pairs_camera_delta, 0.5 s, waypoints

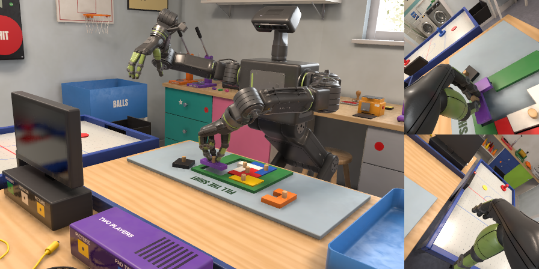R -193 -218 1398, -3 96 27, -67 18 -72, 96, tips 15 -12 123, 21 106 124, 4 106 125, -13 107 122, -28 104 102. L 36 65 1140, -7 93 37, 77 29 -57, 5, tips 15 -34 124, 24 -54 126, 6 -56 125, -10 -41 62, -21 -40 56. Base. Camera 436, 4 -96 -27

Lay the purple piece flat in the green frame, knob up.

R: position x=+0 y=+0 z=+0 | L: position x=+1 y=+3 z=+0 rotation rx=+1.9 ry=+1.0 rz=+3.4 grip=-5 thumb thumb_x=+0 thumb_y=-4 thumb_z=-1 index index_x=-1 index_y=+2 index_z=-1 middle middle_x=+0 middle_y=+3 middle_z=-1 ring ring_x=+0 ring_y=+0 ring_z=+0 little little_x=+0 little_y=+0 little_z=+0 | base forward=+0 left=+0 turn_left=+0.0
